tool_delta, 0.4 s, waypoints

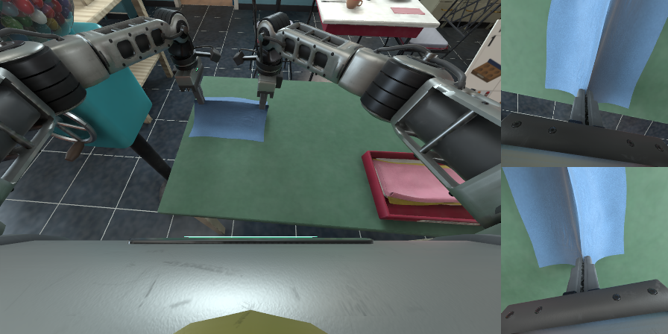R 40 401 454, -6 100 0, 7 0 100, 2. L -172 402 479, 7 100 -1, -7 0 -100, 2. Base. Head 0 62. Camera 461, 0 88 47, 100 0 0

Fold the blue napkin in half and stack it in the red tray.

R504500450499500500501 L503501450501500500501 B500500500 E500498
